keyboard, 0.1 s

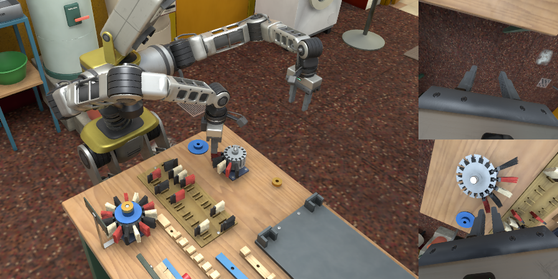R 39 904 968, 0 100 0, -10 0 -100, 15. L 326 824 1113, 0 100 0, -62 0 79, 50. Base. Camera 1010, 2 67 74, 100 -2 0

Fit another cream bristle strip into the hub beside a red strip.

R> a1 r4 s17 e9 z3
